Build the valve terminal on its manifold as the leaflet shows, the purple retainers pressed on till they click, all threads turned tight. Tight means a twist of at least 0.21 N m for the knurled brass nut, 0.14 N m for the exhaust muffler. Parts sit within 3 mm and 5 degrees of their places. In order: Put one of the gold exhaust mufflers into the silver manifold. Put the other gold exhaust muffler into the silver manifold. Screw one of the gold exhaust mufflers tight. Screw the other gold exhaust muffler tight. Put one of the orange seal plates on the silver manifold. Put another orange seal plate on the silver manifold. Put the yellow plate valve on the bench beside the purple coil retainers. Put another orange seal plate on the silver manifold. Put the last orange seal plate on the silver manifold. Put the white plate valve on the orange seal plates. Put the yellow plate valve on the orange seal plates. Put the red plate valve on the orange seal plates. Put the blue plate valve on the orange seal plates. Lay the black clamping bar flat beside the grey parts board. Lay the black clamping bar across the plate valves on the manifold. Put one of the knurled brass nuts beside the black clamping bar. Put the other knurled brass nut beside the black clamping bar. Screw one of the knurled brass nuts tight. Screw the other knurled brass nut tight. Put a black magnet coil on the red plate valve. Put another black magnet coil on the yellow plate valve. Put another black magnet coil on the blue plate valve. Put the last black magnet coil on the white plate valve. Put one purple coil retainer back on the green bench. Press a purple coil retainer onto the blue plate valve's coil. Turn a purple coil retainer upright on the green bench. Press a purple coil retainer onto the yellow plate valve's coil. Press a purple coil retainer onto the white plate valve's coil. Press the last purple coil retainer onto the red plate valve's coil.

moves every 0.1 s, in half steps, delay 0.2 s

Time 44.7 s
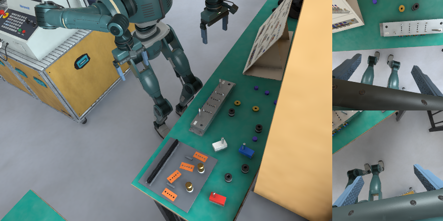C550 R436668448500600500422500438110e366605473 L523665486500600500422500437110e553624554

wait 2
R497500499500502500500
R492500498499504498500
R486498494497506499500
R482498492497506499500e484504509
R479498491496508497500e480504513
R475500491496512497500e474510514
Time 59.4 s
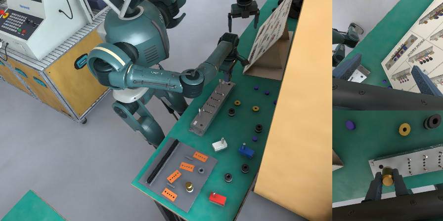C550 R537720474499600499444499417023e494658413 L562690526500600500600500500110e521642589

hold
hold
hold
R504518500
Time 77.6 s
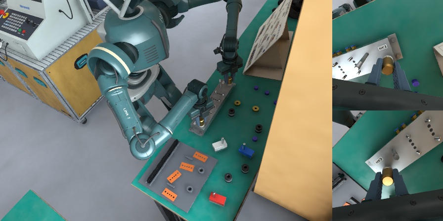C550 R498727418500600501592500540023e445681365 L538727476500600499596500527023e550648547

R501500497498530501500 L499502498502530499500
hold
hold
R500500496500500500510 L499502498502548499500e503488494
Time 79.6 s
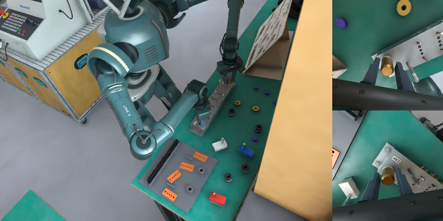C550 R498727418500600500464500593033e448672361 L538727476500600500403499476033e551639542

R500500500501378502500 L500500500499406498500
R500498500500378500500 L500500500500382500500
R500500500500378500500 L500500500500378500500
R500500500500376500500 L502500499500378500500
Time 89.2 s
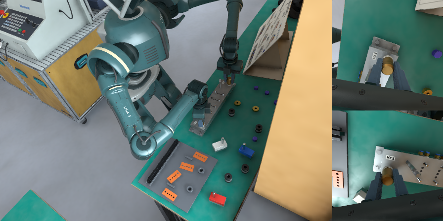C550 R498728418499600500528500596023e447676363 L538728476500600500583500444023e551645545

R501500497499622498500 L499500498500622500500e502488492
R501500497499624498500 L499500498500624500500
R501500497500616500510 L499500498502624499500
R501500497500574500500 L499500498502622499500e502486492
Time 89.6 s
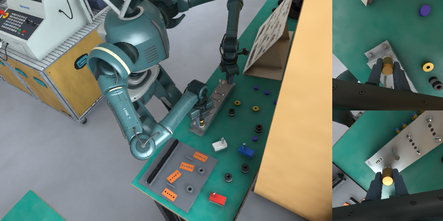C550 R498728418500600500592500540023e445681365 L538728476500600500510500401023e551643544

R500502500500528500500 L499500498500622500500
L499500498500622500500
R498500501500492500500 L499500498500614500510
R498500501500450500500 L499500498500574500500
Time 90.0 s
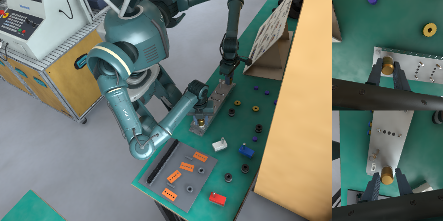C550 R498727418500600500599500485033e444685367 L538728476500600500430500429023e551640543

R500500500499406498500 L500500500500530500500
R502500499499382498500
R500498500498378501500 L500500500500492500500e500496496
R500500500498378501500 L500500500502450499500e501500497
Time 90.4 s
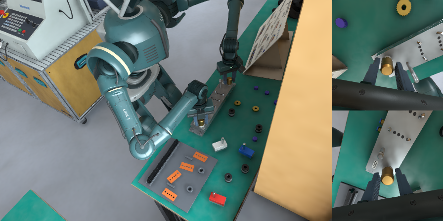C550 R498728418500600500598500518033e444682366 L538728476500600500403500476033e551640542

R500500500500378500500 L500500500500406500500
R500498500500378500500 L500500500499382498500e499510507
R500500500501378502500e510470490 L500500500499378498500
R500500500500376500500 L500500500500378500500
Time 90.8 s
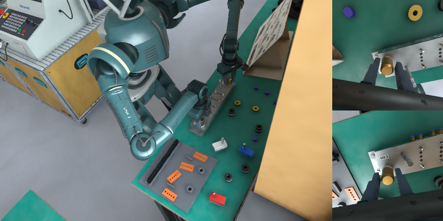C550 R498728418500600500549500587033e447677363 L538728476500600500416500446033e551640543

R500500500500378500500 L502500499500378500500
R498500501500378500500 L501502502500378500500
R500500500500378500500 L500500500497378499500e498510508
R500500500500376500500 L500500500497378499500
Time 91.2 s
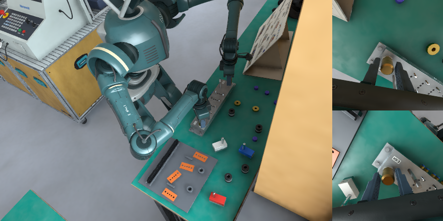C550 R498728418500600500464500593033e449671361 L538728476500600500487500401033e551642543

R500500500500376500500 L500500500500378500500
R502500499498378501500 L500500500500376500500e499510503
R500500500498378501500 L500500500500376500500
R500498500500378500500e510472497 L500500500500378500500
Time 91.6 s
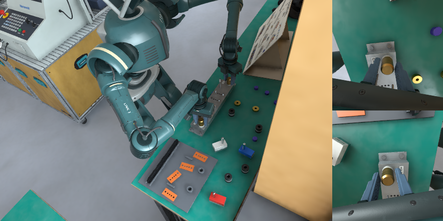C550 R498728418500600500405500532033e450666360 L538728476500600500568500427033e551645545

R500498500500378500500 L500500500500378500500
R500500500500378500500 L500500500499378498500
R501502502501376502500 L500500500499378498500e498508505
R500500500498376501500 L500500500499378498500
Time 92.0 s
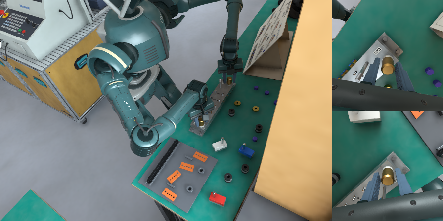C550 R498727418500600500414500448033e452661359 L538728476500600500600500505033e551647545

R500500500498378501500 L500500500500376500500
R500500500500378500500 L500500500498376501500
R500500500500386500483 L500500500499378498500e498510505
R500498500500426500500 L500500500499378498500
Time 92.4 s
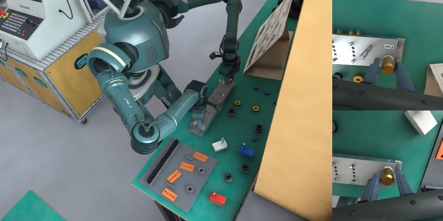C550 R498728418500600500486500401033e454657359 L538728476500600500560500580033e550650546

R500500500500470500500 L500500500500386500483
L500500500500426500500
L500500500500470500500
hold
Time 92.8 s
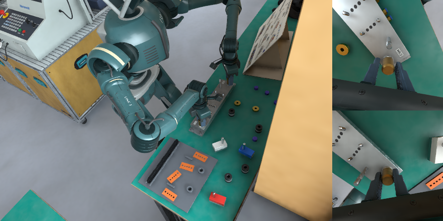C550 R498728418500600500539500408024e455655359 L538728476500600500478500598031e550653548

R502500499500508500490
R502500499500550500500
R502500499500586500500 L499500498500500500490
R502500499500570500500
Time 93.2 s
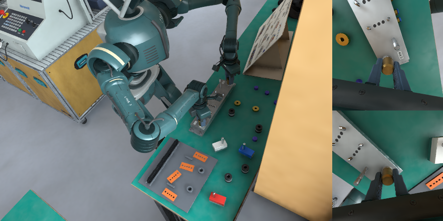C550 R498728418500600500538500408024e454655359 L538728476500600500465500594023e549653548

R502500499500530500500
hold
hold
hold
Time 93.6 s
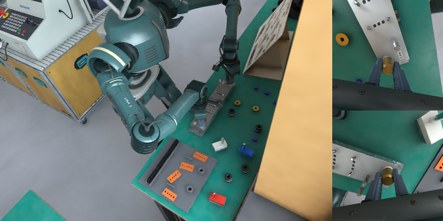C550 R498728418500600500497500400024e454657359 L538728476500600500465500594023e549653548

hold
R502500499500548500500e500500500 L499500498500550500500e503490496
R502500499500598500500 L499500498500598500500
R502500499500622500500 L499500498500622500500
R502500499500622500500 L499500498500622500500e503486496
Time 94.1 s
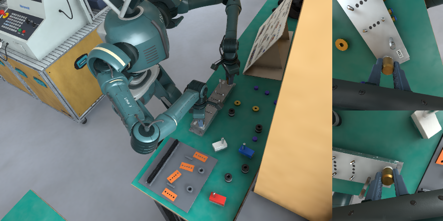C550 R498728418500600500475500403024e454657359 L538728476500600500487500599023e550652548

R502500499502622499500 L499500498501624502500
R502500499502624499500 L499500498501624502500
R502500499500624500500 L499500498500622500500e502488492
R502500499502624499500 L500500500502622499500
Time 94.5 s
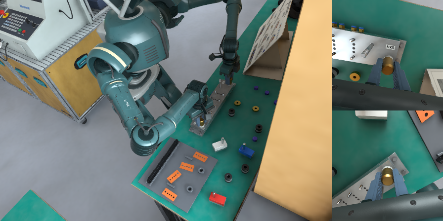C550 R498728418500600500410500457024e452661359 L538728476500600500568500573023e550650547

R502500499501624497500 L500500500502622499500
R502500499499624498500 L500500500502624499500e502488492
R502500499499622498500 L499500498502624499500
R502500499499622498500 L499500498502622499500e503486489
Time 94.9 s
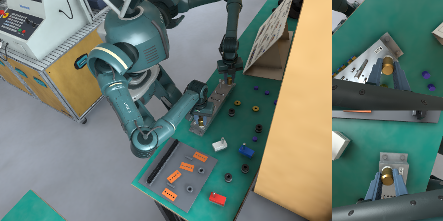C550 R498728418499600500409499542024e451666360 L538728476500600499600500495023e550648546

R502500499499622498500 L500500500502622499500
R502500499499622498500 L500500500502622499500
R502500499499624498500 L500500500502622499500e503486489
R502500499499624498500 L499500498502622499500
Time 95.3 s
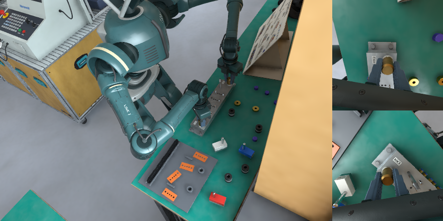C550 R498728418499600500474500597024e449671361 L538728476499600499560500420023e551645545

R501500497499622498500 L499500498502624499500
R501500497499622498500e491522509 L499500498501624497500e501486490
R501500497499622498500 L499500498501624497500
R501500497499624498500 L499500498502622499500
